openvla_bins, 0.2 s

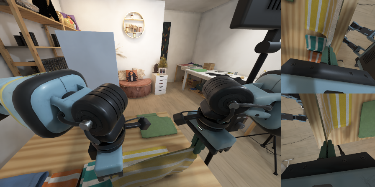R 183 184 312, -1 87 49, -22 -48 85, 3. L -70 206 267, -2 87 49, 20 48 -85, 3. Base. Head 6 26. Camera 877, 0 -90 -44

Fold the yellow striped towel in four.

133 150 122 114 130 124 0 133 150 123 114 129 124 10 128 128 128 128 128
